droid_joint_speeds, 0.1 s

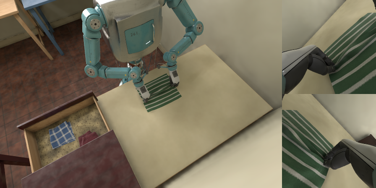R joints 14 25 -47 112 -5 -77 53, 401 -123 18, -1 0 -100, 100 -1 -1, 0, tips 14 36 125, 21 50 125, 4 51 125. L joints 39 33 -78 111 5 -77 79, 404 105 18, -1 0 -100, -100 1 1, 0, tips 16 -35 125, 22 -48 125, 5 -45 124. Torso joints 369. Base. Camera 820 -355 1005, -42 20 -89, 49 87 -3

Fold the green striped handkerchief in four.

[0.18, -0.01, 0.16, 0.44, 0.25, -0.56, -0.20, 1.00, 0.000, 0.000, 0.000, 0.000, 0.000, 0.000, 0.000, 0.000, 0.000, 0.19, 0.08, 0.23, 0.44, 0.34, -0.42, -0.18, 1.00, 0.000, 0.000, 0.000, 0.000, 0.000, 0.000, 0.000, 0.000, 0.000, 0.001, 0.000, 0.000, 0.00]
